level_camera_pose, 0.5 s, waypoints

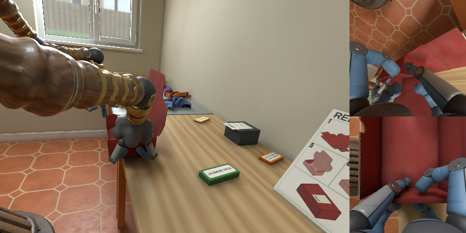R -125 360 646, -16 87 46, 88 34 -34, 16, tips 0 -2 179, 34 0 132, 0 34 132, -34 0 132. L -295 311 875, 29 87 -41, -22 47 85, 14, tips 0 0 179, 34 0 132, 0 -34 132, -34 0 132. Base. Camera 380, 3 31 95, 99 -10 0
R469590411484587546588534466016t500500500i500500500m500500500r500500500 L426578469529587459478547585014t500500500i500500500m500500500r500500500 B500500500

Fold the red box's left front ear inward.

R468592412483588545588534466027t500490505r501499501 L438578466529587460478547585014m500500501
